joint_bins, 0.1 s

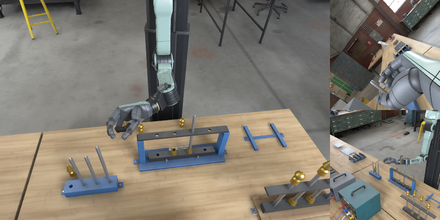R joints -12 2 105 -72 -61 154, 673 -71 254, 99 -13 -11, -13 -99 -3, 26, tips 19 34 149, 31 78 150, 8 78 150, -13 48 79. Torso joints 749. Camera 1143 149 881, -69 -9 -72, -13 99 1

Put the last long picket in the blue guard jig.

134 132 122 129 134 128 57 128 128 128 128 128 128 128 128 128 128 128 128 128
